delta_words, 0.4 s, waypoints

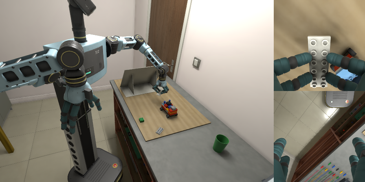R -173 367 407, 0 100 0, 46 0 89, 112, tips 19 -66 131, 19 66 131, -19 66 131, -19 -66 131. L 232 717 1115, 0 100 0, 90 0 -45, 20, tips 18 18 108, 19 -19 108, -19 -19 108, -19 18 108. Base. Camera 1702, 2 53 85, 100 -4 0

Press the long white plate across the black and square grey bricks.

R near 1 tipaway 0i500500500m500500500 L right 55 near 115 ccw 38 close 15t500499499i500503498m500503498r500498498 B500500500
